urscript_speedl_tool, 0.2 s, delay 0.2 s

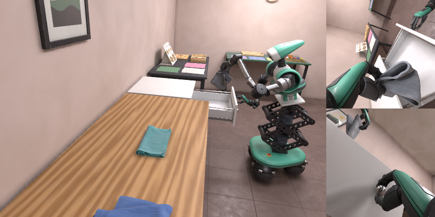R 783 872 2357, -92 34 20, -33 -94 9, 19, tips 15 30 123, 24 64 125, 6 63 124, -11 42 56, -22 42 51. L 537 527 2085, -55 83 6, -12 -1 -99, 8, tips 14 -32 124, 24 -55 125, 6 -55 124, -11 -43 56, -22 -42 51. Base. Camera 1540, 1 39 92, 100 -3 0

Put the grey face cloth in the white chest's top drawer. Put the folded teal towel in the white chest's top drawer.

speedl(in_tool([0.000, -0.010, -0.028, 0.00, 0.00, 0.00]), a=5) # right
rq_move(244) # right
set_thumb([0.000, 0.000, 0.000]) # right
set_index([0.000, 0.000, 0.000]) # right
set_middle([0.000, 0.000, 0.000]) # right
set_ring([0.000, 0.000, 0.000]) # right
set_little([0.000, 0.000, 0.000]) # right
speedl(in_tool([0.000, 0.000, 0.000, 0.00, 0.00, 0.00]), a=5) # left
rq_move(255) # left
set_thumb([0.000, 0.000, 0.000]) # left
set_index([0.000, 0.000, 0.000]) # left
set_middle([0.000, 0.000, 0.000]) # left
set_ring([0.000, 0.000, 0.000]) # left
set_little([0.000, 0.000, 0.000]) # left
set_base([0.000, 0.000, 0.00])
